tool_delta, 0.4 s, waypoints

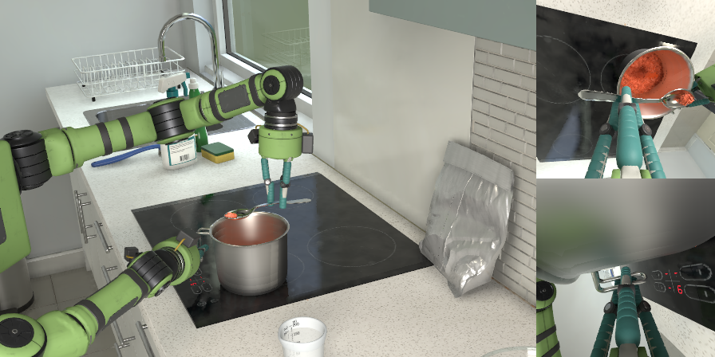R -179 647 1269, 25 28 93, 42 83 -36, 12. L -11 553 1273, -8 99 -12, -50 -14 -85, 17. Camera 710, -2 37 93, 100 6 0

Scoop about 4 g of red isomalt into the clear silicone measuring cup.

R500500500500500500488 L551546498497510481483
